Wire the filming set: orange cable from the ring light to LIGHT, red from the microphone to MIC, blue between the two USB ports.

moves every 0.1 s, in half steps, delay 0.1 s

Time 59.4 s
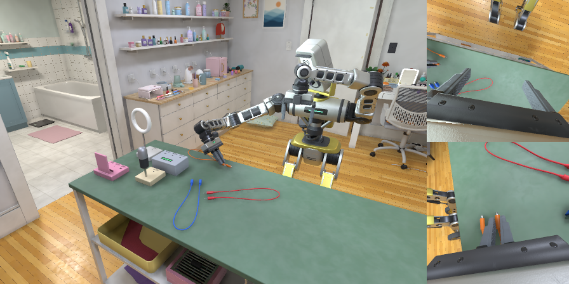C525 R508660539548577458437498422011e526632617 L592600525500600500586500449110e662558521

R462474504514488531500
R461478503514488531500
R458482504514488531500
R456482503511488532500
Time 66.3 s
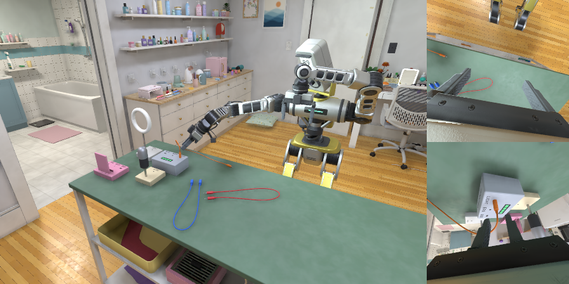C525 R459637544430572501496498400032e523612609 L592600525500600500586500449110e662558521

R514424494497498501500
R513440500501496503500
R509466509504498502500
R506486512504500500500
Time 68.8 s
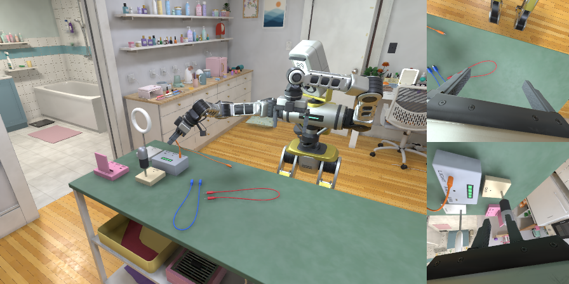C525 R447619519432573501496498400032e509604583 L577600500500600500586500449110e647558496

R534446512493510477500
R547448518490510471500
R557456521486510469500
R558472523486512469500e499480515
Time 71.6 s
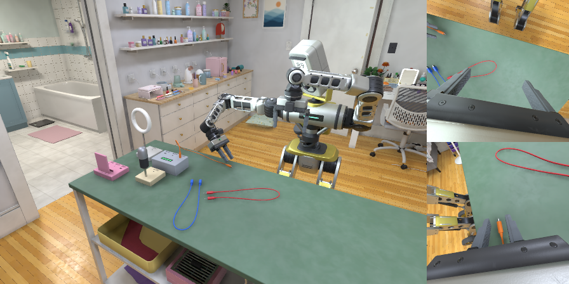C525 R518660546554569451433499426032e517606638 L577600500500600500586500449110e647558495

hold
R499514502501498498500
R497528505
R498534504498498499500
R499530502
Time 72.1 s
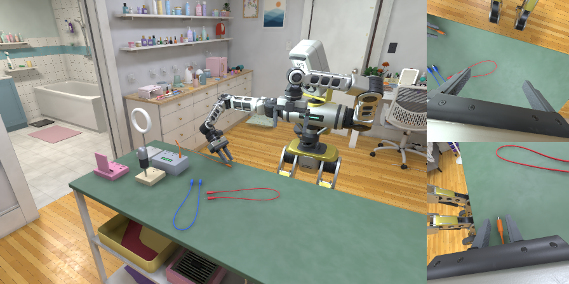C525 R518664547555568452434500425032e516607637 L577600500500600500586500449110e647558495

R500524500
R500516500
R500508500
hold
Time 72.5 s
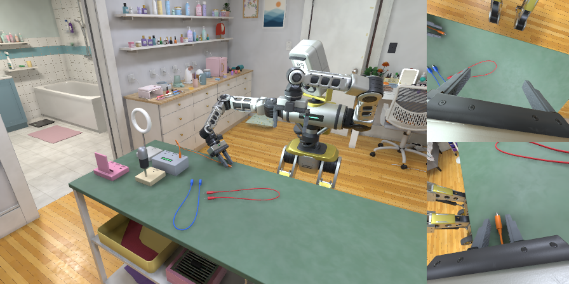C525 R518669547555568452434500425032e515608636 L577600500500600500586500449110e647558495

hold
R500502500502500501468
R500504500
hold
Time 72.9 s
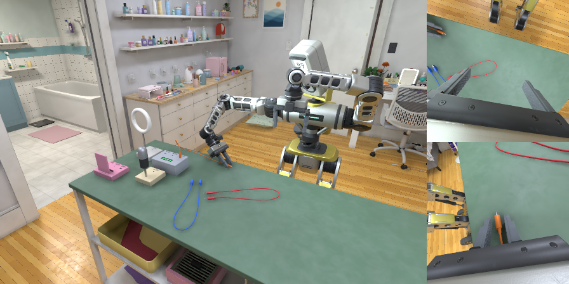C525 R518669547555568452434500425011e515608636 L577600500500600500586500449110e647558495

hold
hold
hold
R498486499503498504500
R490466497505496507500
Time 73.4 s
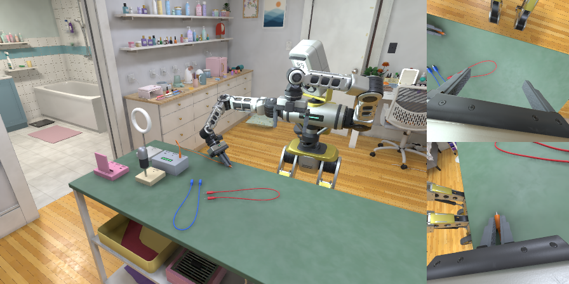C525 R518669547555569452434500425011e515608636 L577600500500600500586500449110e647558495

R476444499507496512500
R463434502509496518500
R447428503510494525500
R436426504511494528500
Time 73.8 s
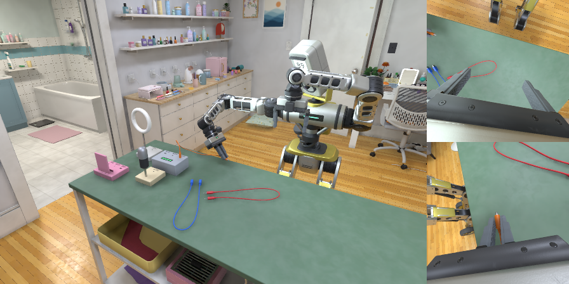C525 R511656547548577458437497423012e515607636 L577600500500600500586500449110e647558495

R428426507513494528500
R424428510512494530500
R421432513511494532500
R421434517511494532500
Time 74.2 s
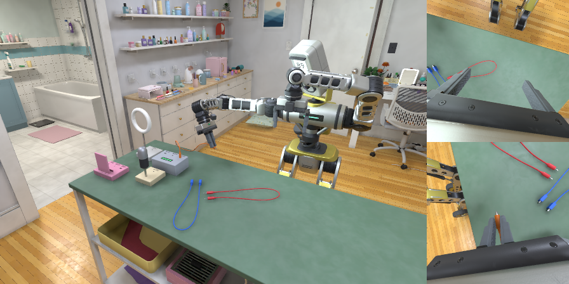C525 R495640549530590467442490419011e513607630 L577600500500600500586500449110e647558495

R419434521511494532500
R419434525509496531500
R421436535508496530500
R425438544508494530500
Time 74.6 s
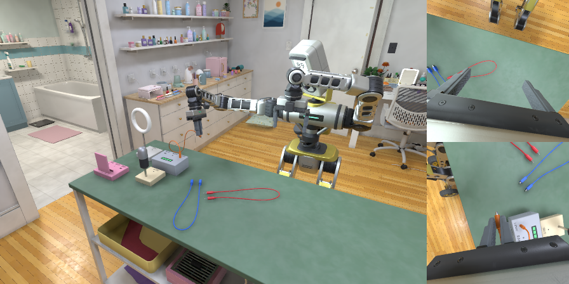C525 R475623555507597475448482416011e509604621 L577600500500600500586500449110e647558495

R431442555506494529500
R435448564502494528500
R438462577503494526500
R437478583504494524500
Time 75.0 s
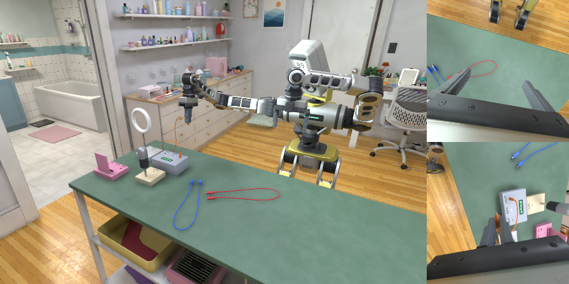C525 R463613567490597478455476414011e509602621 L577600500500600500586500449110e647558495

R433502579506492525500
R427524569512490526500
R419544552518490527500
R415556532520490527500
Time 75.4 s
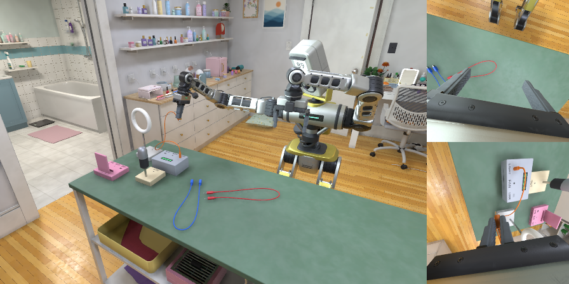C525 R447615584473595483466474410011e511602627 L577600500500600500586500449110e647558495

R415564519520490527500
R417566511520490527500
R420570504521488526500
R423574498521486526500
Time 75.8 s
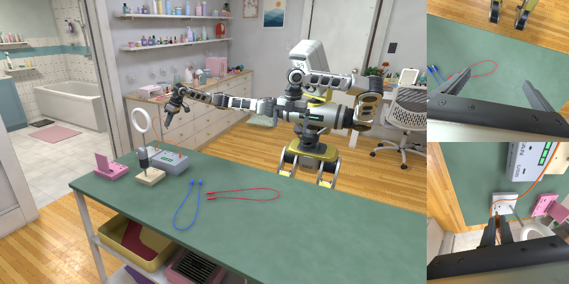C525 R427631588454589496479485403011e511605625 L577600500500600500586500449110e647558495

R425576495520486527500
R429576495518488527500e492510476 Le500502500
R442570492515488523500
R455562492512490521500
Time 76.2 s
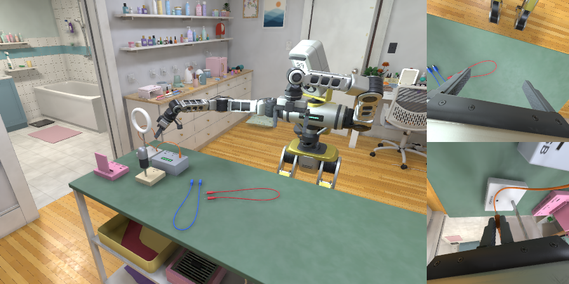C525 R412646588438579503490497401011e509608620 L577600500500600500586500449110e647558495

R472552493508492515500
R486540493504494511500
R495522496
hold
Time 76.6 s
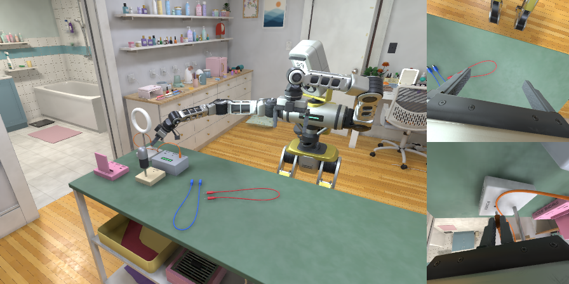C525 R407655587432573504495500400011e509610619 L577600500500600500586500449110e647558495

hold
R500500500
R499500502500500504500
R498502504501500516500
R499506506501500521500
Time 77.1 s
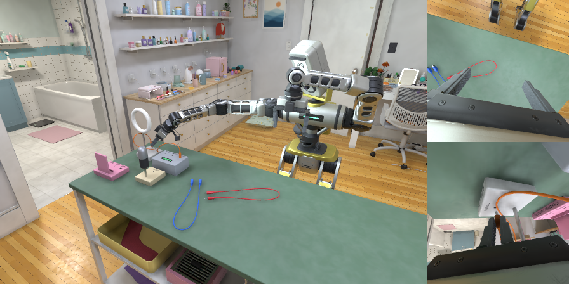C525 R407655587431572504495500400011e509611619 L577600500500600500586500449110e647558495

R500512504501500516500
R500512500501500512500
R501508498
R501504494
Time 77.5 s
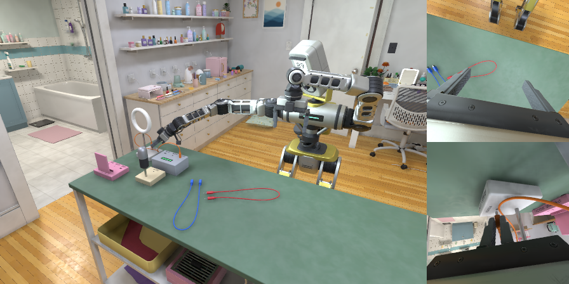C525 R407657588422563505494501400011e510611624 L577600500500600500586500449110e647558495

R501502489
R503500486
R503500484
R503500486
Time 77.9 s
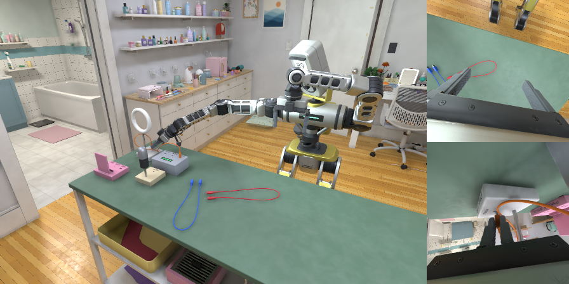C525 R408658586422562505494501400011e510611623 L577600500500600500586500449110e647558495

hold
R499498502
R498496513
R497494516
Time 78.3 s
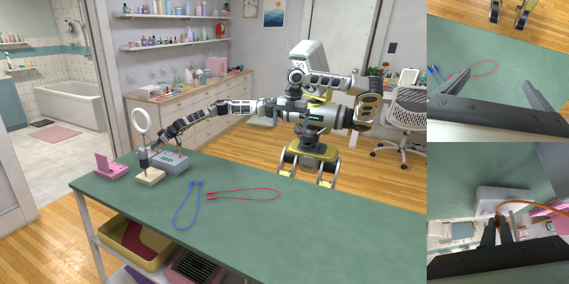C525 R408657584422562505494501400011e510611622 L577600500500600500586500449110e647558495

R497496514
R497498510
R500500504
hold
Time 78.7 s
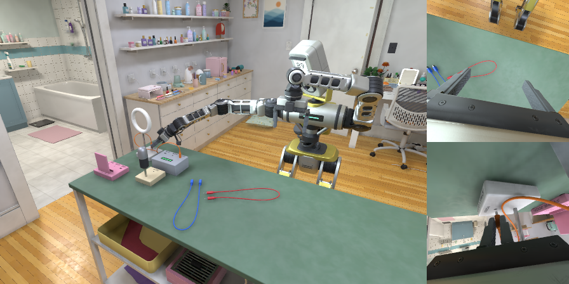C525 R407657587422562505494500400011e510611623 L577600500500600500586500449110e647558495

hold
R500504500
R502506501
R502508501
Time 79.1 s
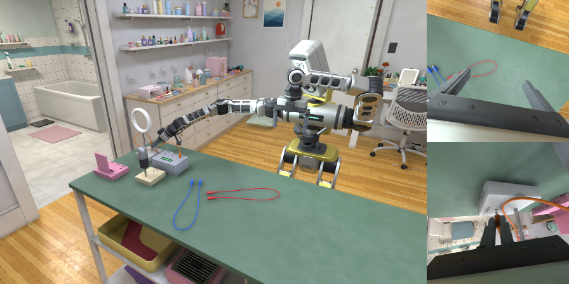C525 R407657587422562505494501400011e510611624 L577600500500600500586500449110e647558495

R500508500
R500510500
R500510500
R500508500
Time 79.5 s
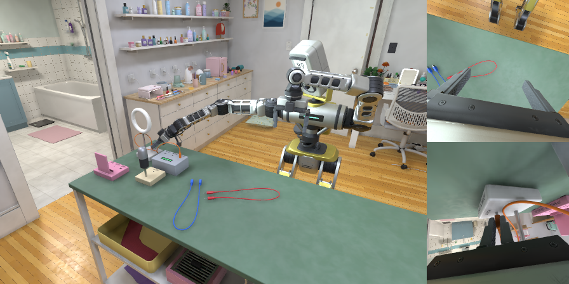C525 R408658587422562505494500400011e510611624 L577600500500600500586500449110e647558495

R500508500
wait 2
R500514500
R500520500
R500524500
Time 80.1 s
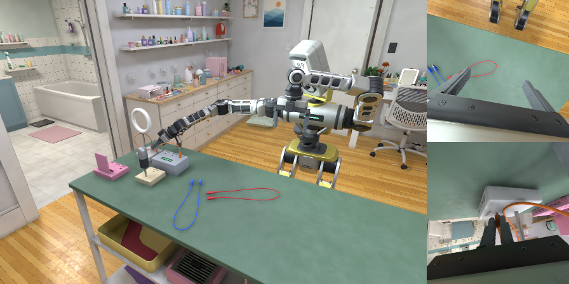C525 R408659587421561505494500400011e510612623 L577600500500600500586500449110e647558495

R500528500
R500528500
R500522500
hold
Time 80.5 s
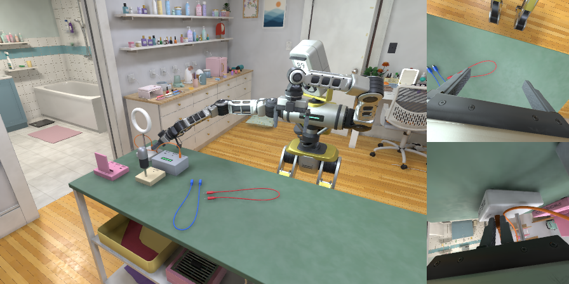C525 R408660587421561504494500400011e510612623 L577600500500600500586500449110e647558495

R500520500
R502512501
R502504501
R502500501
R502498501
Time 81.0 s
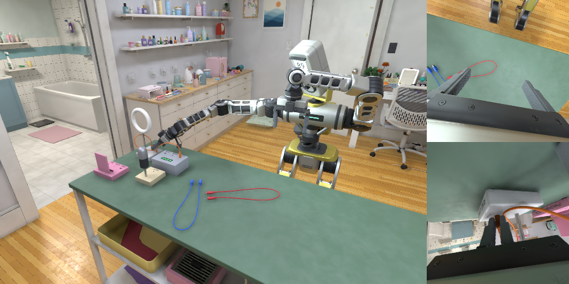C525 R407660587421562504495500400011e510612623 L577600500500600500586500449110e647558495

hold
hold
R502498501500500500521
hold
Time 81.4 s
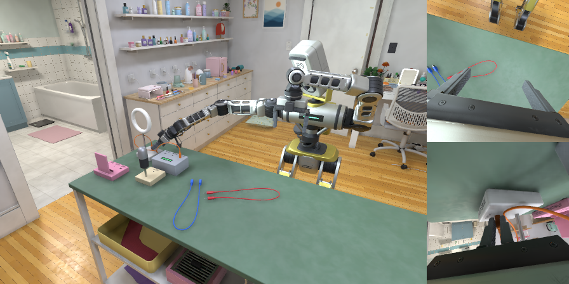C525 R408660587422562504495500400022e510612623 L577600500500600500586500449110e647558495

hold
hold
hold
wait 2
R506484496499504497500
